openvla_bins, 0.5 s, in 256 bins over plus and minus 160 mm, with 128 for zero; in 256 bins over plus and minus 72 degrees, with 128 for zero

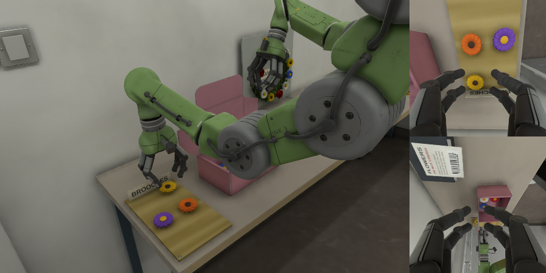R 186 -172 974, -30 95 13, 64 30 -71, 23, tips 18 -19 146, 18 20 146, -18 20 146, -18 -20 146. L -103 104 790, 14 86 48, -85 36 -39, 47, tips 19 32 147, 18 -31 146, -18 -32 147, -18 32 147. Base. Camera 516, -8 -89 -45

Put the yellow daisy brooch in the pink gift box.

128 128 128 128 128 128 47 128 128 128 128 128 128 128 128 128 128 128 128 122 120 155 128 129 128 95 128 128 128 128 128 128 128 128 128 128 128 128 128 128 128
